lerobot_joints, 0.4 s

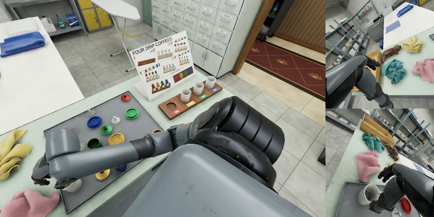R joints 21 20 -49 116 19 -76 18, 465 58 115, 0 0 -100, 69 72 0, 70, tips 17 3 123, 27 90 125, 6 90 125, -13 40 67. L joints -13 64 41 131 67 -94 28, 430 467 363, 0 0 -100, -98 -19 0, 96, tips 17 13 122, 29 -106 123, 6 -107 125, -18 -107 121. Torso joints 769. Base. Head -52 50. Camera 98 -59 659, 39 -50 -77, -79 -62 0
{"right_j1.pos": 20.9, "right_j2.pos": 19.6, "right_j3.pos": -49.4, "right_j4.pos": 116.3, "right_j5.pos": 19.4, "right_j6.pos": -75.7, "right_j7.pos": 17.7, "right_grip.pos": 73, "right_thumb_x.pos": 16.9, "right_thumb_y.pos": 3.3, "right_thumb_z.pos": 123.2, "right_index_x.pos": 27.5, "right_index_y.pos": 89.9, "right_index_z.pos": 124.6, "right_middle_x.pos": 5.6, "right_middle_y.pos": 89.5, "right_middle_z.pos": 124.7, "right_ring_x.pos": -13.1, "right_ring_y.pos": 40.3, "right_ring_z.pos": 66.6, "left_j1.pos": -13.1, "left_j2.pos": 64.2, "left_j3.pos": 40.5, "left_j4.pos": 130.9, "left_j5.pos": 66.7, "left_j6.pos": -93.9, "left_j7.pos": 27.8, "left_grip.pos": 100, "left_thumb_x.pos": 16.9, "left_thumb_y.pos": 12.7, "left_thumb_z.pos": 121.9, "left_index_x.pos": 29.1, "left_index_y.pos": -106.0, "left_index_z.pos": 123.5, "left_middle_x.pos": 5.6, "left_middle_y.pos": -106.9, "left_middle_z.pos": 124.6, "left_ring_x.pos": -18.0, "left_ring_y.pos": -107.0, "left_ring_z.pos": 121.0, "t1.pos": 769.1, "forward.pos": 0.0, "left.pos": 0.0, "turn_left.pos": 0.0, "pan.pos": -51.9, "tilt.pos": 50.5}

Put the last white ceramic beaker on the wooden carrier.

{"right_j1.pos": 20.5, "right_j2.pos": 19.6, "right_j3.pos": -49.5, "right_j4.pos": 115.9, "right_j5.pos": 19.0, "right_j6.pos": -74.8, "right_j7.pos": 17.7, "right_grip.pos": 73, "right_thumb_x.pos": 16.9, "right_thumb_y.pos": 3.2, "right_thumb_z.pos": 123.1, "right_index_x.pos": 27.0, "right_index_y.pos": 90.1, "right_index_z.pos": 124.6, "right_middle_x.pos": 5.6, "right_middle_y.pos": 89.0, "right_middle_z.pos": 124.7, "right_ring_x.pos": -13.1, "right_ring_y.pos": 40.3, "right_ring_z.pos": 66.7, "left_j1.pos": -13.1, "left_j2.pos": 64.2, "left_j3.pos": 40.6, "left_j4.pos": 130.9, "left_j5.pos": 66.7, "left_j6.pos": -93.9, "left_j7.pos": 27.8, "left_grip.pos": 100, "left_thumb_x.pos": 16.9, "left_thumb_y.pos": 12.7, "left_thumb_z.pos": 121.9, "left_index_x.pos": 29.1, "left_index_y.pos": -106.0, "left_index_z.pos": 123.5, "left_middle_x.pos": 5.6, "left_middle_y.pos": -106.9, "left_middle_z.pos": 124.6, "left_ring_x.pos": -18.0, "left_ring_y.pos": -107.0, "left_ring_z.pos": 121.0, "t1.pos": 769.1, "forward.pos": 0.0, "left.pos": 0.0, "turn_left.pos": 0.0, "pan.pos": -51.9, "tilt.pos": 50.5}
